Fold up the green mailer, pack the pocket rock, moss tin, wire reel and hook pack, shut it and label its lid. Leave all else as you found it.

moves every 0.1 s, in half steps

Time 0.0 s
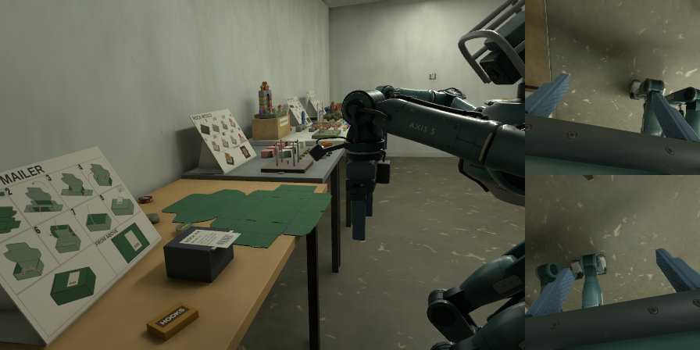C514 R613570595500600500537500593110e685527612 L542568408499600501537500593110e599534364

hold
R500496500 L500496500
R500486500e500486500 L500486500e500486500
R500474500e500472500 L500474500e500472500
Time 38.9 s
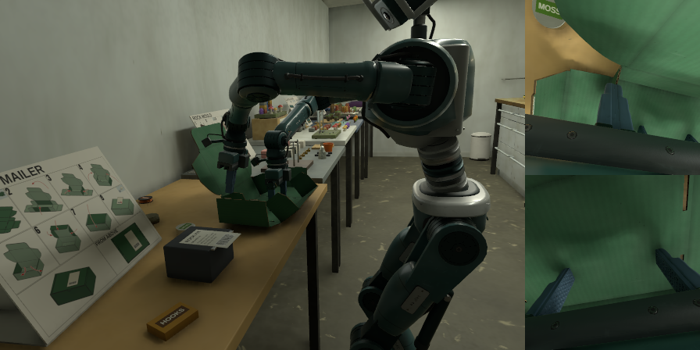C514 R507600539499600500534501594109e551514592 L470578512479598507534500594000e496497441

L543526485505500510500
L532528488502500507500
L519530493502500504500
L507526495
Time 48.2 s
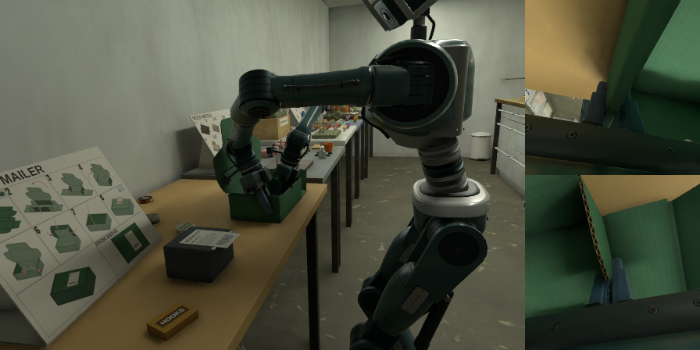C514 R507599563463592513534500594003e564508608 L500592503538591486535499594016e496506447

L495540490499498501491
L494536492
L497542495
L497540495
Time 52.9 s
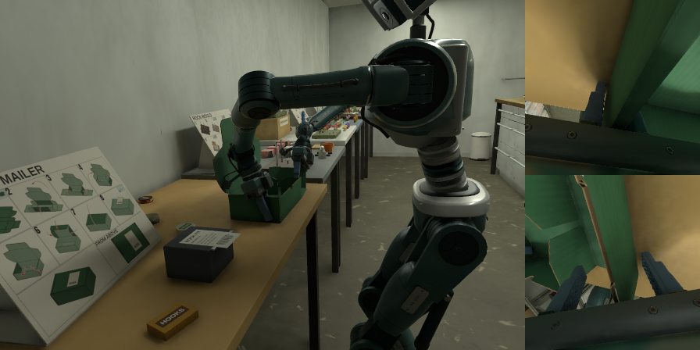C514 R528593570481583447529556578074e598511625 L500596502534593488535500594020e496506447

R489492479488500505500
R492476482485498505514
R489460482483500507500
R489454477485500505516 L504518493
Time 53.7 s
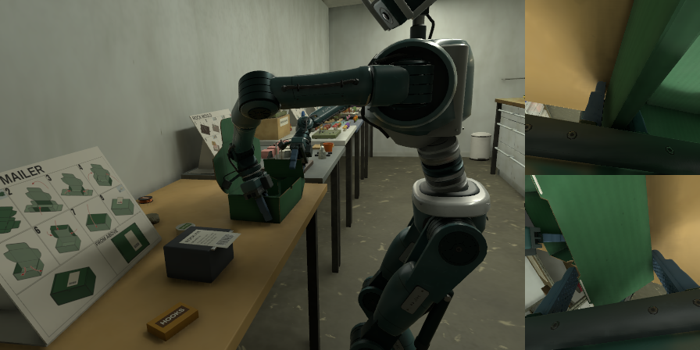C514 R524580561475572435525570567094e600511625 L499596502534593488535500594020e496506447

R482474460493500502500
R482480460492500503500
R483488461492500503500
R485494465494500500476e480500496
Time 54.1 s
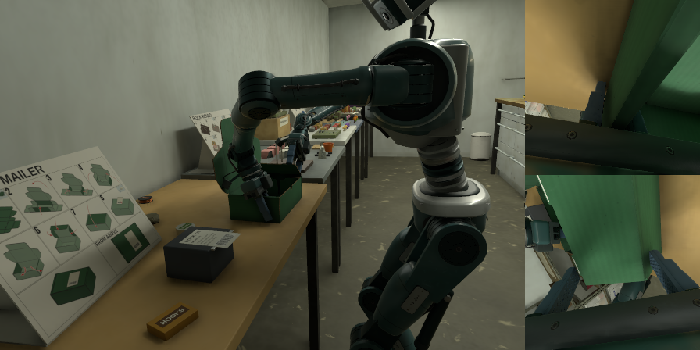C514 R521575553474568432524573564094e596511624 L499596502534593488535500594020e496506447

R492506485500500500500e483496495
R497516503505500497477e487492497
R500520506516498488500
R497518500526498477493
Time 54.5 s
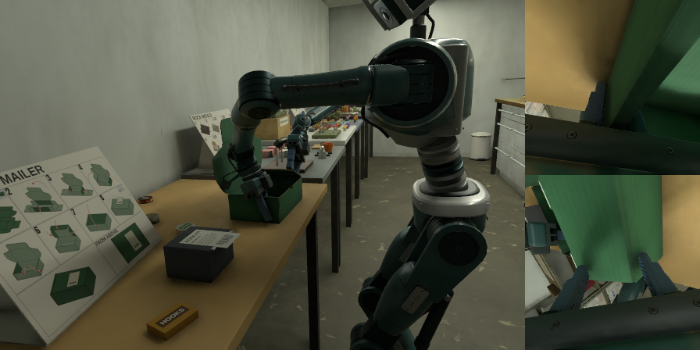C514 R521577552477572435526569567067e592509623 L499596502534593488534500594020e496506447

R494516498531498474500
R493516499531498474497
R493516499532498473500
R494516498530496473500
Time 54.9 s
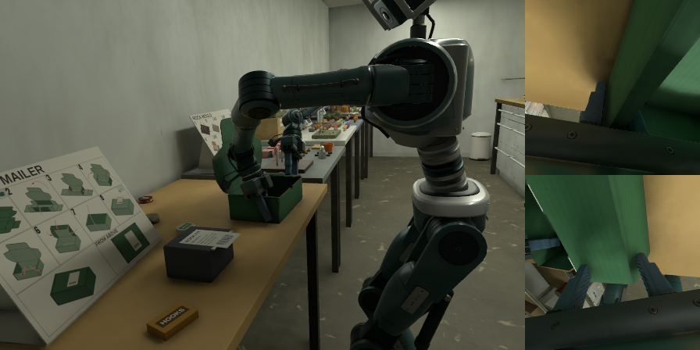C514 R520580551493588453536546581062e579501618 L499596502534593488534500594020e496506447

R496518499530494473500
R497520500531494474496e430478449
R499522501531492474500e433478443
R500524500528492474494e435490440
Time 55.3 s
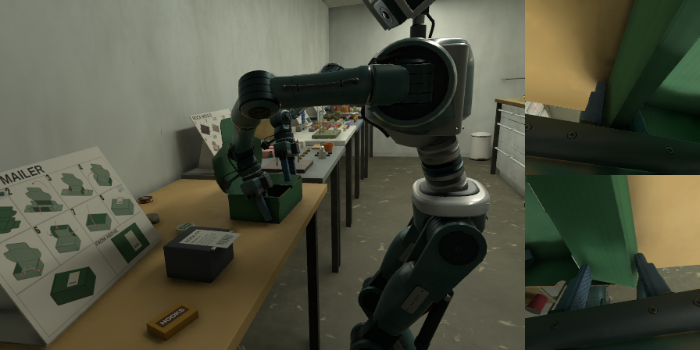C514 R520583551513596474538520590058e564496607 L499596502534593488534500594020e496506447

R500530503524492470500e443508444
R500534503518492471485e449528449
R502538507507494474500e467536465
R503540508496496480490
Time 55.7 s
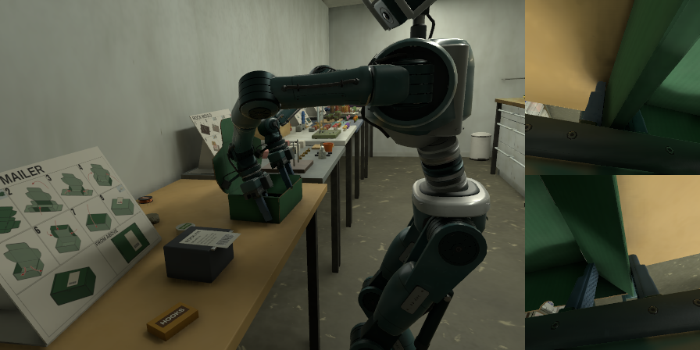C514 R521588553533594488536499593040e554499597 L499596502534593488534500594020e496507447

R503540508494498489490
R504532511496500496490
R506528514499500499482
R508532518499498499490
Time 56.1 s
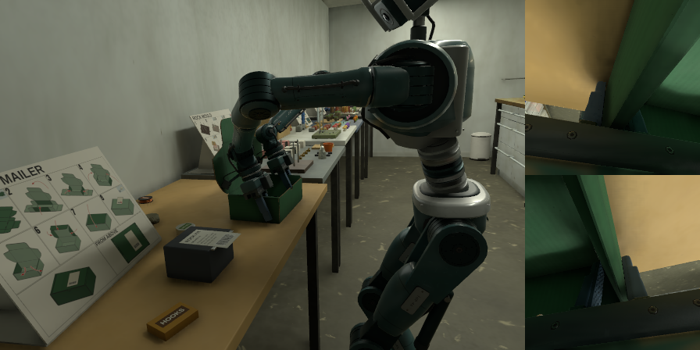C514 R521593555537592486536500593022e554503598 L499596502534593488534500594020e496507446

R505536512499498499485
R504538511
R502538510503500497500
R502546507
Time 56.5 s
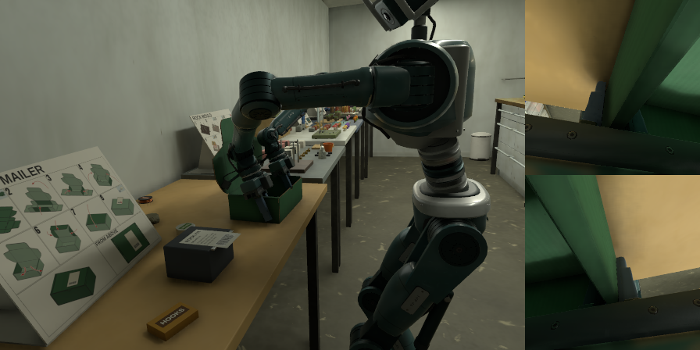C514 R522596556536592486534500594011e555505598 L499596502534593488534500594020e496507447

R503546503
R504542501497502492503
R507540501
R507540501498500487507
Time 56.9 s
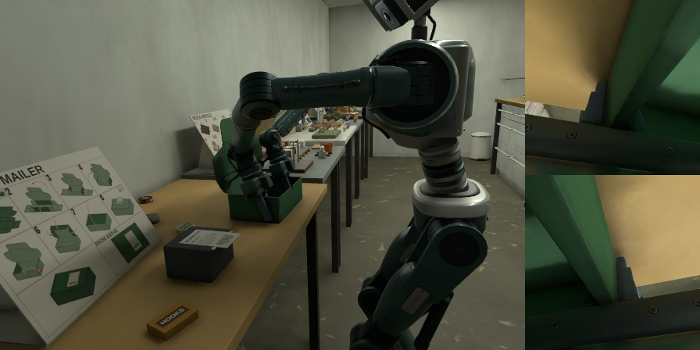C514 R521598556531594487535502594013e555505599 L499596502534593488534500594020e496507447

R510540501
R510540501
R513540501
hold
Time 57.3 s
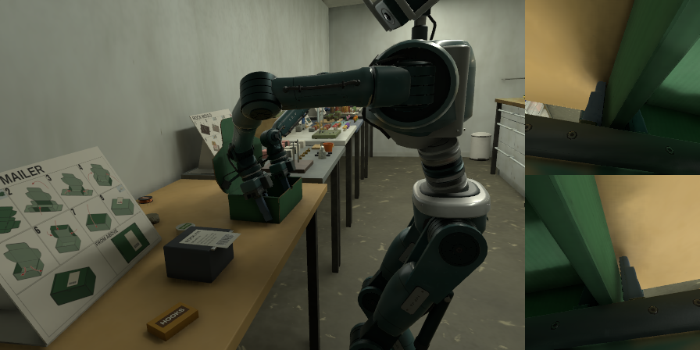C514 R520598556529595487536502593020e555505599 L499596502534593488534500594020e496507447

hold
hold
R516502500 L504484493
R516464500 L502444494
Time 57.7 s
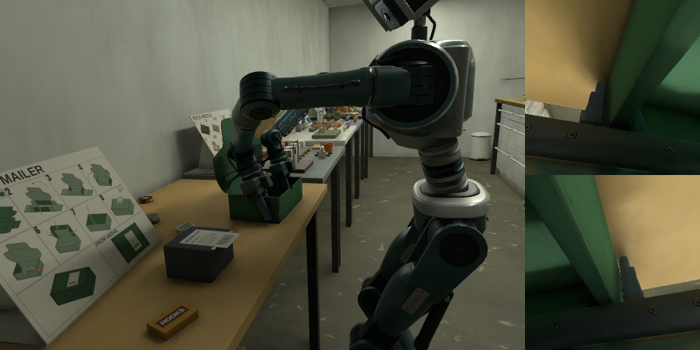C514 R521598557530595487536501593020e556505599 L500595502535593487534500594020e496507446

R511416499e504462504 L501402499e502442480
R507382504498500493500e516434512 L501382493500500497540e503432476
R509388532508506512500e546418535 L487404457502502504540e508438443
R517418566517514532500e580418558 L471444418505506510540e513458410
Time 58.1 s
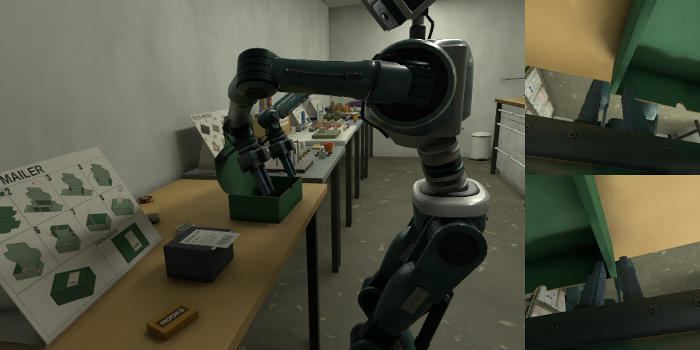C514 R522578559532594488537499593020e561492603 L498574498536592487535500594031e497494439

R524450596526522549500e615444578 L462476392508508512540e520474390
R526474609530524559500e634484584 L459494383509508514540e529484386
R524490599527522556500e626522572 L456502378508508515540
R517494574522516544500e601536552 L457502379508508515540e544514387
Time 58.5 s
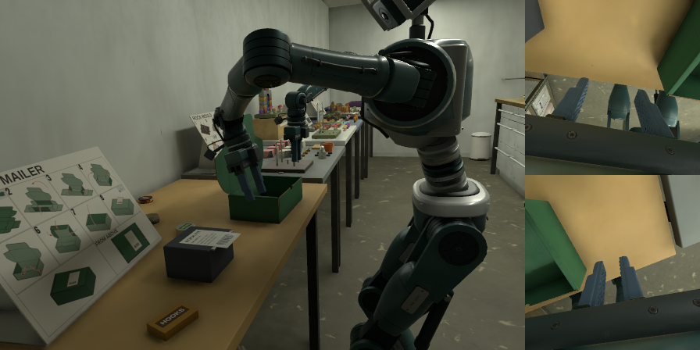C514 R528570580493600505552499586020e587487619 L490571474525596491540498592067e503490415

R507496538513508525500e555526525 L457502382508508515534e551528388
R501500514 L457504379508508515500e560526396
L456504378508508515500e564518410
L456502381508508515500
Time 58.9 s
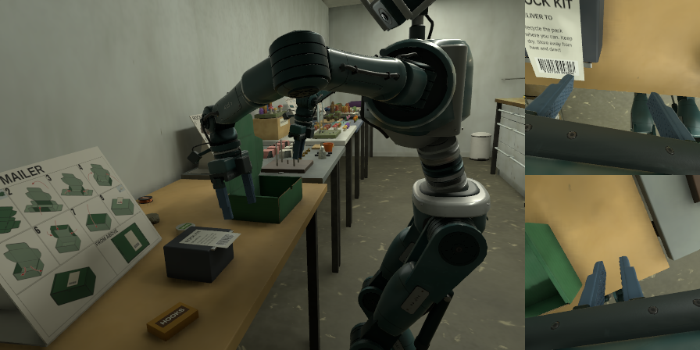C514 R529570585482598511555500584020e594491622 L480571448514599496546497589101e515495392

L455500382507508517500
L456502381507508517500
L456502381509508516500
L454504379509508516500
